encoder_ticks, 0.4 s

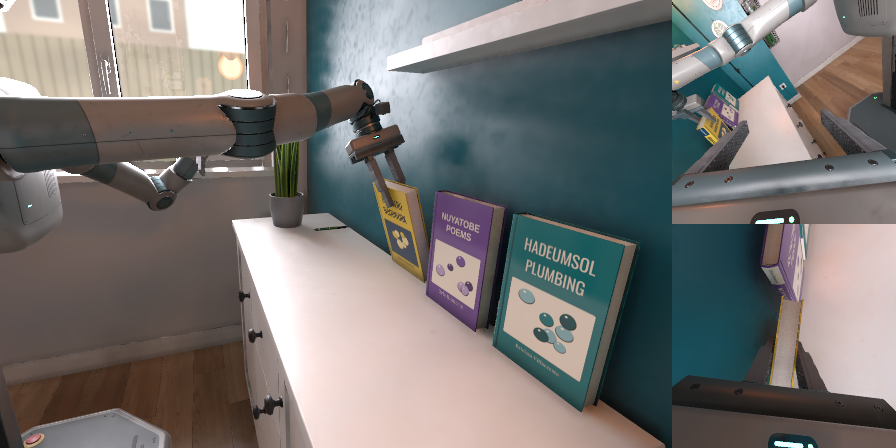R joints 92 0 -73 39 -131 101 126, 857 -126 195, 28 -38 -88, -95 0 -31, 34. L joints 35 46 3 110 122 -98 114, 489 264 252, -4 -91 -41, -88 22 -41, 128. Torso joints 602. Camera 426 -832 361, 35 90 -27, 93 -36 2
3096,2047,1215,2488,559,3194,3478,34,2450,2573,2077,3303,3431,936,3349,128,602

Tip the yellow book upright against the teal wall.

3096,2046,1215,2486,559,3195,3477,0,2450,2573,2077,3303,3431,936,3349,128,602
